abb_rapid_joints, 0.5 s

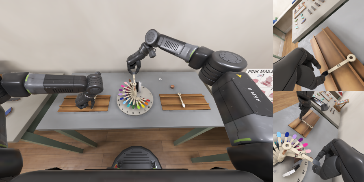R joints 94 15 -90 59 120 -67 -52, 553 19 1014, -1 0 -100, -3 100 0, 3, tips 15 34 124, 16 59 125, 7 44 66, -10 40 59, -20 38 55. L joints 96 47 -113 118 73 -107 163, 382 292 902, 0 0 -100, 2 -100 0, 9, tips 15 -30 125, 15 -64 125, 6 -43 74, -10 -40 66, -21 -39 59. Torso joints 307. Base. Head 0 49. Camera 87 4 1393, 64 0 -77, 0 -100 0
T_ROB_R: MoveAbsJ [94.0,14.7,-89.6,59.4,120.1,-67.5,-52.2], vmax, fine, tool0;
T_ROB_R: g_MoveTo 2.7;
T_ROB_R: Set_thumb [15.0,33.6,123.9];
T_ROB_R: Set_index [16.0,59.1,124.9];
T_ROB_R: Set_middle [6.9,43.6,66.3];
T_ROB_R: Set_ring [-10.1,39.7,59.2];
T_ROB_R: Set_little [-20.4,37.8,54.7];
T_ROB_L: MoveAbsJ [96.5,46.8,-113.0,117.6,72.7,-106.6,162.9], vmax, fine, tool0;
T_ROB_L: g_MoveTo 8.7;
T_ROB_L: Set_thumb [15.0,-29.7,124.5];
T_ROB_L: Set_index [15.1,-63.7,125.5];
T_ROB_L: Set_middle [6.2,-43.3,73.8];
T_ROB_L: Set_ring [-10.0,-39.8,65.9];
T_ROB_L: Set_little [-21.2,-38.9,59.4];
Set_torso [306.7];
Set_base [0.0,0.0,0.0];
Set_head [-0.2,48.6];

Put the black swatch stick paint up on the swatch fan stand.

T_ROB_R: MoveAbsJ [93.6,13.8,-89.6,58.1,119.7,-67.4,-52.9], vmax, fine, tool0;
T_ROB_R: g_MoveTo 0.4;
T_ROB_R: Set_thumb [16.1,44.0,120.4];
T_ROB_R: Set_index [17.4,48.9,121.6];
T_ROB_R: Set_middle [6.8,43.5,66.6];
T_ROB_R: Set_ring [-9.9,40.0,58.8];
T_ROB_R: Set_little [-19.9,38.3,54.5];
T_ROB_L: MoveAbsJ [96.1,46.9,-113.2,117.5,72.1,-106.2,162.7], vmax, fine, tool0;
T_ROB_L: g_MoveTo 8.8;
T_ROB_L: Set_thumb [15.2,-30.3,124.5];
T_ROB_L: Set_index [15.6,-63.0,125.3];
T_ROB_L: Set_middle [6.1,-43.4,74.0];
T_ROB_L: Set_ring [-10.0,-39.8,66.1];
T_ROB_L: Set_little [-21.0,-39.0,59.3];
Set_base [0.0,-0.1,0.0];
Set_head [-0.1,48.5];
